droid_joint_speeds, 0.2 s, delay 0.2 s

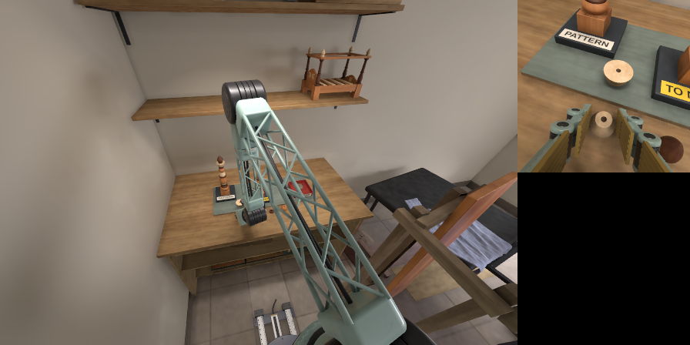R joints -11 65 130 0 -55 0, 765 137 31, 63 12 -77, 18 -98 0, 41. Torso joints 334. Base. Camera 64 191 934, 76 -17 -63, -22 -98 0

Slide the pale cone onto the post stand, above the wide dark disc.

[0.00, -0.13, 0.07, 0.00, 0.07, 0.00, 0.82, 0.000, 0.000, 0.000, 0.00]
